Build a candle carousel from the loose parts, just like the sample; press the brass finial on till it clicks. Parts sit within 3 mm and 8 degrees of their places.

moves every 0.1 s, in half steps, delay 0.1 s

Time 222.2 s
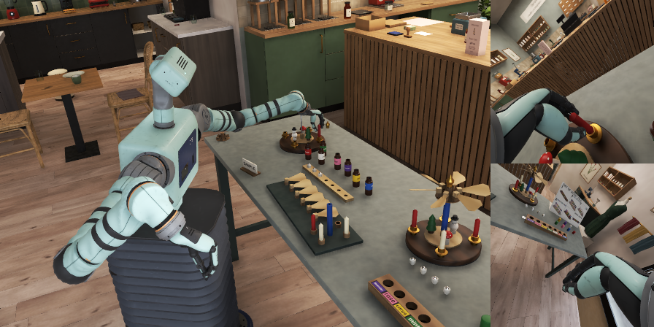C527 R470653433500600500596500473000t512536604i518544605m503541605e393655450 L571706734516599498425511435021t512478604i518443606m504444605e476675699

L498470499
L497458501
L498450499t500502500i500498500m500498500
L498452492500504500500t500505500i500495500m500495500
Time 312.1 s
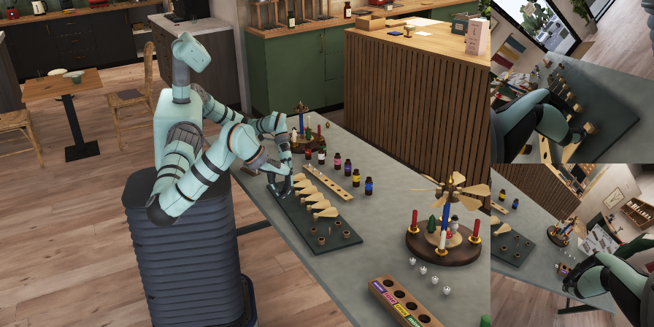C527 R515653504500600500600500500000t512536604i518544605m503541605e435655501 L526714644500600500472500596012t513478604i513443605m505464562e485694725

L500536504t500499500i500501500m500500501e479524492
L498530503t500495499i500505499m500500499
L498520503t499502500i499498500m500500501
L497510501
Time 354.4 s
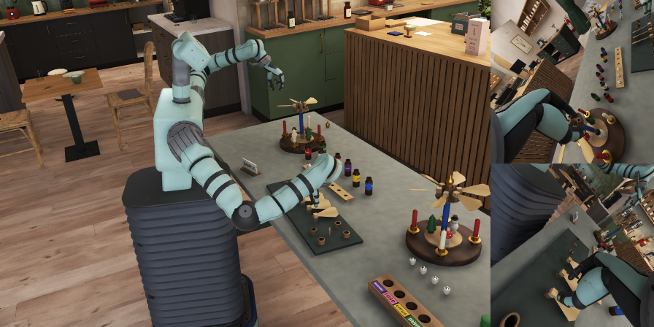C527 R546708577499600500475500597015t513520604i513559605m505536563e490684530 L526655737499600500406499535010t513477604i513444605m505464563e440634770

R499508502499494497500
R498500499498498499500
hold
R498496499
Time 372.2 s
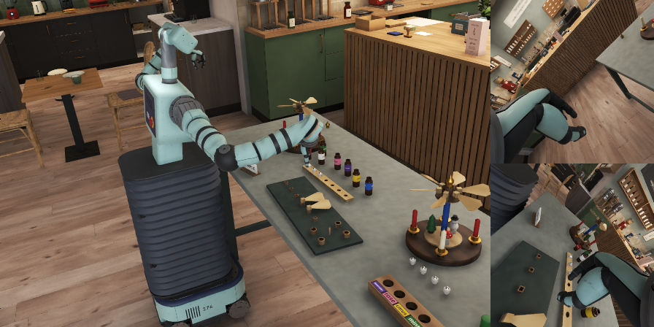C527 R544691612502600501500499600014t513520605i513558605m505536563e476661581 L428652852501600500411501455010t513477604i513444605m505464563e356656821

R489558413496470502500
R489566423497470501500
R492564441497474501500
R495552464497482501500
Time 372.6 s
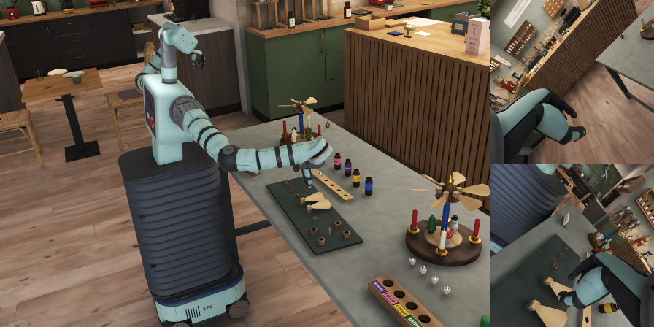C527 R542705594501600501478499597014t513520605i513558605m505536563e480664585 L428652852501600500411501455010t513477604i513444605m505464563e356656821

R496532483497490501500
R496512495
R497500498497498501500
hold
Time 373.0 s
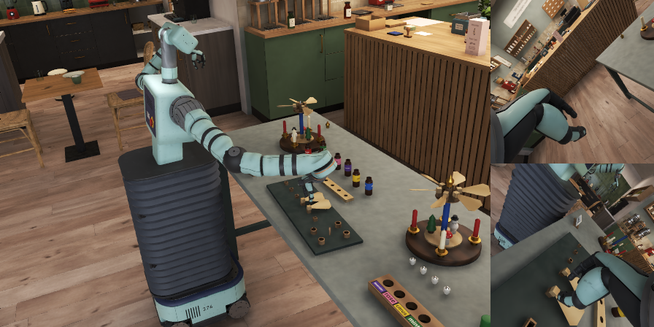C527 R542711591500600500471500596014t513520605i513558605m505536563e482666587 L428652852500600500411501455010t513477604i513444605m505464563e356656821

hold
R499508502t500502500i500499500
R499522502t500503500i500498500
R499532502t501508499i501493499m500500498
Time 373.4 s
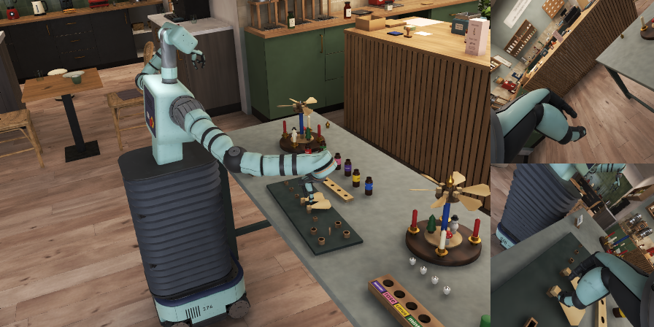C527 R542713591500600499471500596014t513521605i513558605m505536563e482667587 L428652852500600500411500455010t513477604i513444605m505464563e356656821

R502534501t500502500i500499500m500501500
R500530500t500506499i500494499m500500499
R497522501t499498500i499501500m500500501
R497510501
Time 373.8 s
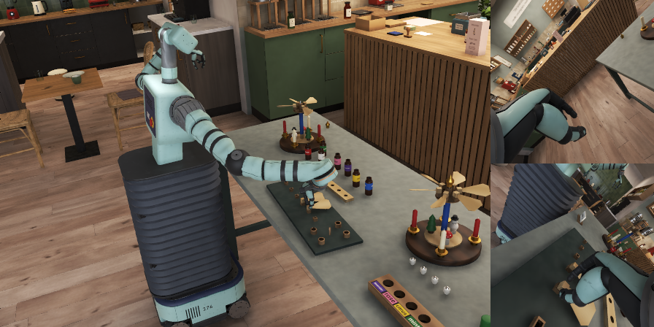C527 R542720591500600500471500596006t513526604i513554605m505536562e483671590 L428652852500600500411500455010t513477604i513444605m505464563e356656821

hold
hold
Rt500502500i500498500
Rt500504500i500496500
hold
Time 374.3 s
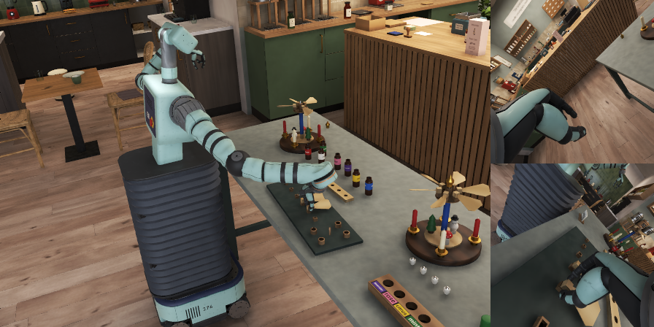C527 R542721591500600499471500596008t513524604i513554605m505536562e483671590 L428652852500600500411500455010t513477604i513444605m505464563e356656821

Rt500504500i500496500
Rt500504500i500496500
Ri500496500
Ri500497499
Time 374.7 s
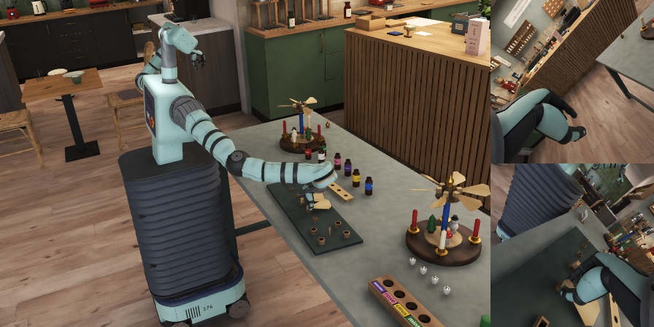C527 R542721591500600499471500596003t513528605i513551606m505536562e483671590 L428652852500600500411500455010t513477604i513444605m505464563e356656821

Rt501507497i501492497m500500498
Rt501512495i502488495m500500497
Rt501513495
Rt501513496i502488496m500500497
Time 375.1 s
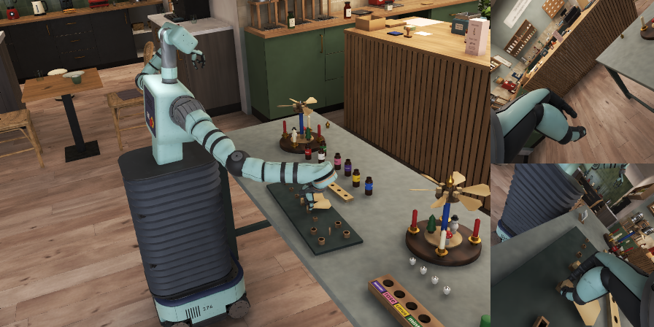C527 R542721591500600499471500596002t513529604i513549605m505536560e483671590 L428652852500600500411500455010t513477604i513444605m505464563e356656821

hold
Rm500500497
hold
hold
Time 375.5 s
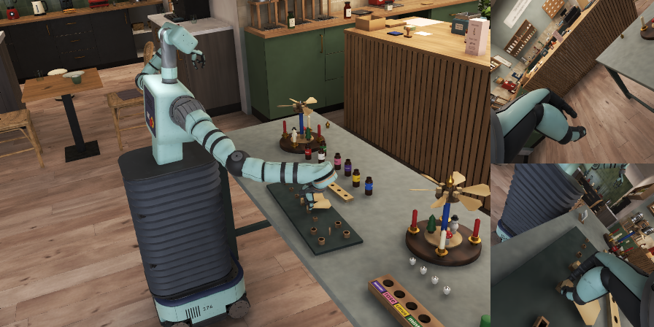C527 R542721591500600499471500596001t513529604i513550605m505537557e483671590 L428652852500600500411500455010t513477604i513444605m505464563e356656821

R498476499m500500497
R499456502
R498452511503502499500
R501452524503504499500m500501498e491490492
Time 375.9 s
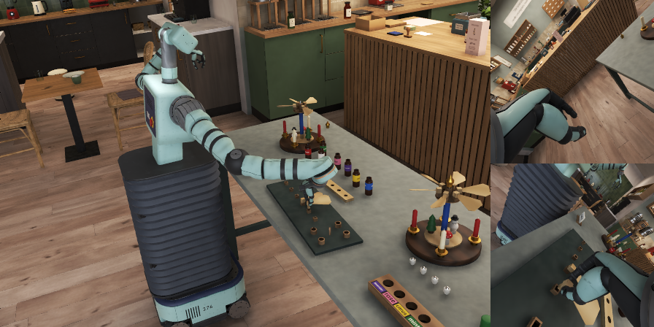C527 R542714592500600500471500596001t513529604i513550605m505537555e482668587 L428652852500600500411500455010t513477604i513444605m505464563e356656821

R504446550500508500500
R506440573500510500500
R508440585500510500500
R510444589502510501500
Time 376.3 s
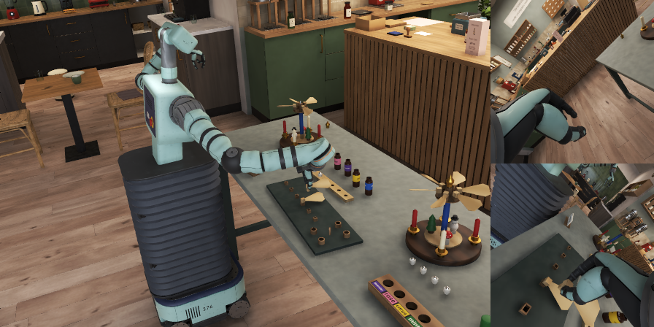C527 R544702606500600499478501597002t513529604i513550605m505538553e480665585 L428652852500600500411500455010t513477604i513444605m505464563e356656821

R511446592503508499500
R511448592503508499500
R510452594503510499500
R512452595503510499500
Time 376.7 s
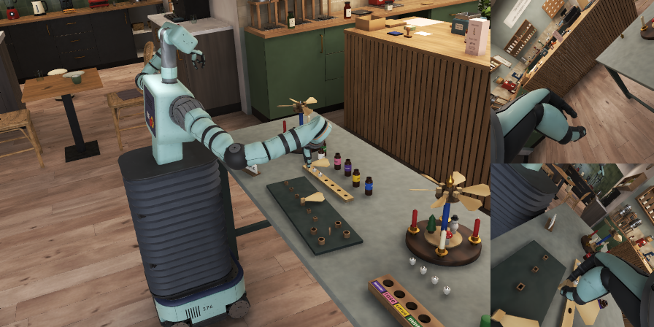C527 R546690629500600499485501599002t513529604i513550605m505538553e484662587 L428652852500600500411500455010t513477604i513444605m505464563e356656821

R510454596503510499500e535500527
R510456596503510499500e539500532
R510456596503510499500e542496535
R512456597503510499500e546496543
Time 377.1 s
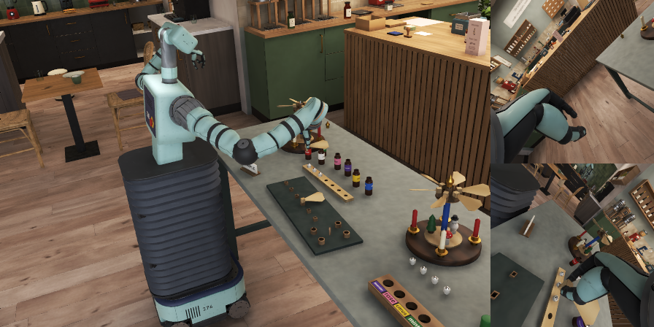C527 R549681651500600500493500600002t513529604i513550605m505538553e492661594 L428652852500600500411500455010t513477604i513444605m505464563e356656821

R512458597501510498500
R512460597501510498500
R511462599503510499500
R511464599503510499500
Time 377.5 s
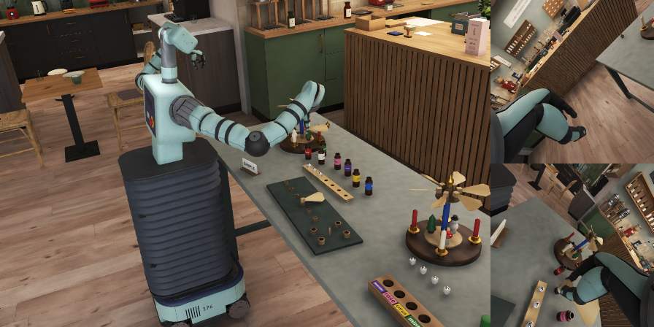C527 R551674670500600500499500600002t513529604i513550605m505538553e503659605 L428652852500600500411500455010t513477604i513444605m505464563e356656821

R511466599501510498500
R513466600501510498500
R513468600503510499500
R512472602503510499500e535492583
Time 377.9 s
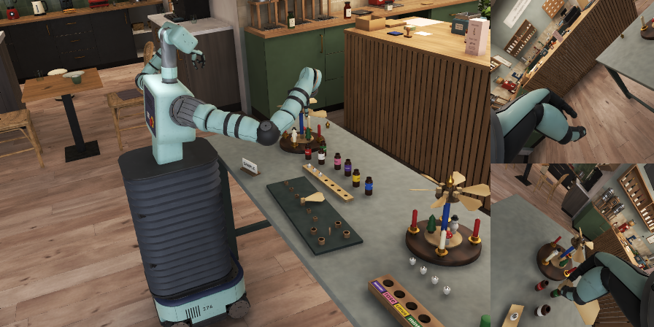C527 R553667692500600500506500600002t513529604i513550605m505538553e512655620 L428652852500600500411500455010t513477604i513444605m505464563e356656821

R512474602501510498500e532490588
R512476602501510498500e526484590
R513482603501510498500e521484591
R512488605501510498500
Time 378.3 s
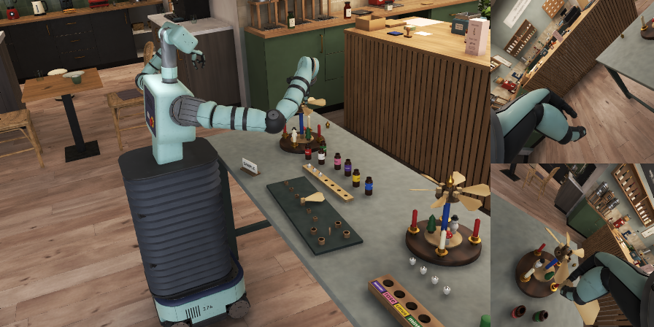C527 R556663715499600500514500599002t513529604i513550605m505538553e517652639 L428652852500600500411500455010t513477604i513444605m505464563e356656821

R511496603501510498500
R511504599502510497500
R509518584502508497500
R508530566499508497500
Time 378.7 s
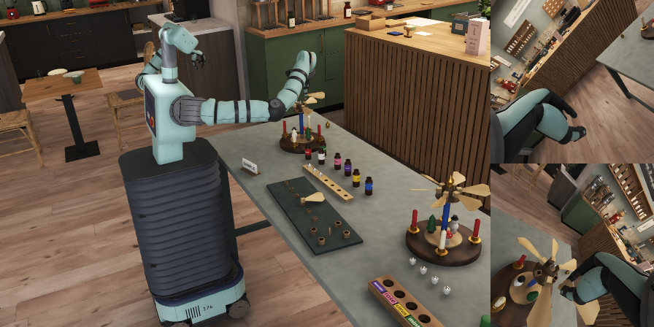C527 R558665736499600500520500598002t513529604i513550605m505538553e518650658 L428652853500600500411500455010t513477604i513444605m505464563e356656821

R506534544499506497500
R503536525501504498500
R501532510501504498500
R499526502501504498500
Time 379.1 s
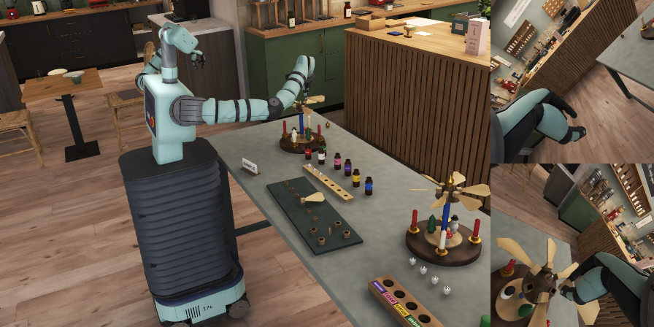C527 R559673743500600500524500597002t513529604i513550605m505538553e516653664 L428652853500600500411500455010t513477604i513444605m505464563e356656821

R498512499
hold
hold
Rt502512496
R499498497
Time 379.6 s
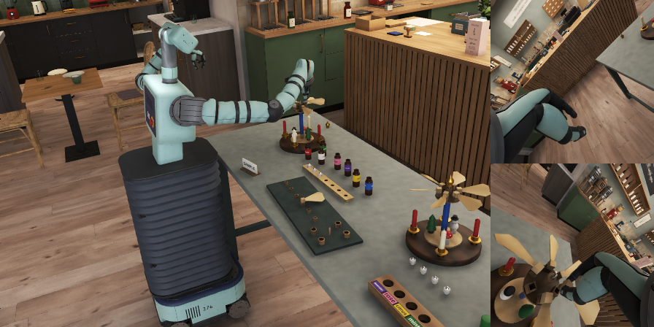C527 R559675744500600500525500597002t513529604i513550605m505538553e516654663 L428652853501600500411500455010t513477604i513444605m505464563e356656821

hold
hold
hold
R498498496
R500502493502500497500
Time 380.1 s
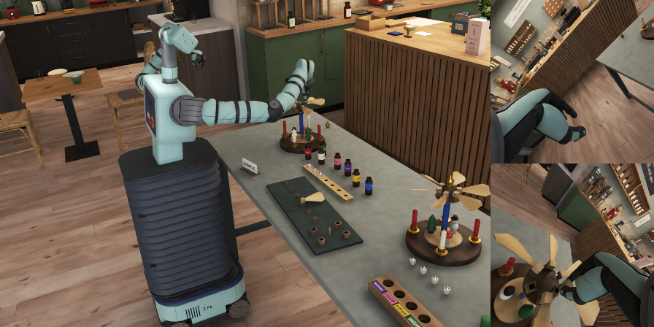C527 R559675744500600500525500597002t513529604i513550605m505538553e516654663 L428652853501600500411500455010t513477604i513444605m505464563e356656821

R501506491
R499508494
R498508496
R498508499
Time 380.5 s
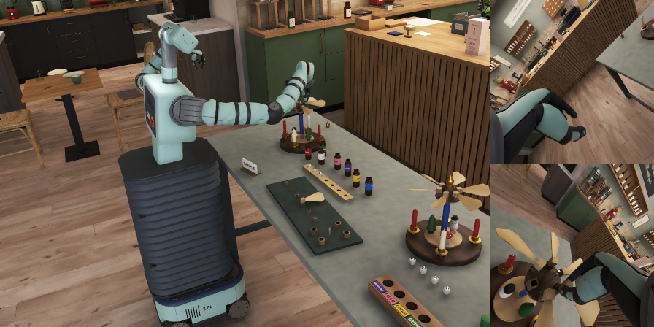C527 R560677743502600501525499597002t513529604i513550605m505538553e516656662 L428652852500600500411500455010t513477604i513444605m505464563e356656821

R499508497
R498508496
R498508496
hold
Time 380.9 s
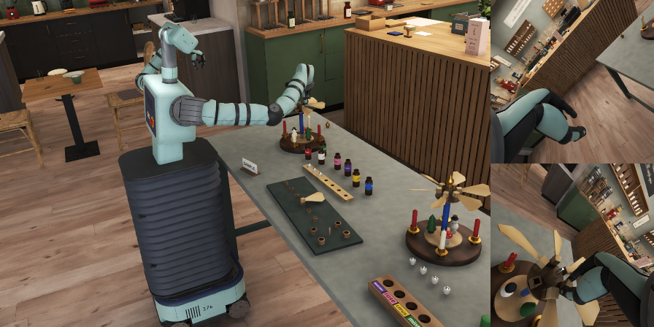C527 R560680743502600501525499597002t513529604i513550605m505538553e516657662 L428652853501600500411500455010t513477604i513444605m505464563e356656821

hold
hold
Rt501507498i501492498
Rt500501500i500499500
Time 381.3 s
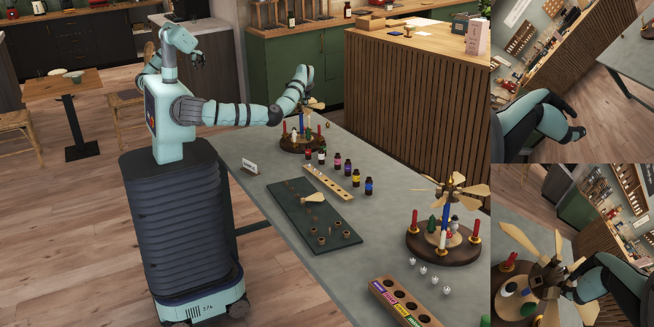C527 R560680743502600501525499597002t513529604i513550605m505538553e516658662 L428652853501600500411500455010t513477604i513444605m505464563e356656821

Rt500499500i500501500
Rt500498500i500501500
Rt500498500i500502500
Rt500498500i500502500
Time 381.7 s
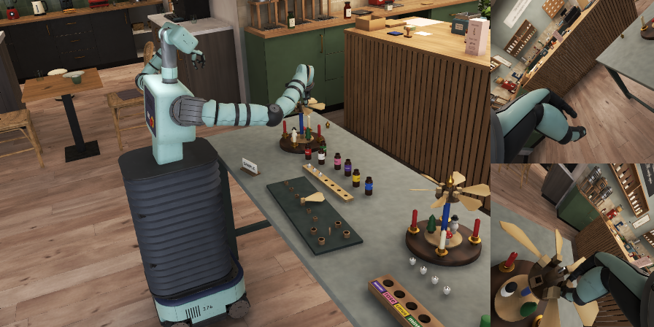C527 R560680743502600501525499597005t513527604i513552606m505538553e516657662 L428652852501600500411500455010t513477604i513444605m505464563e356656821

Rt500497500i500503500
Rm500500502
Rm500498504
Rm500499506
Rt500499500i499501500m500500503
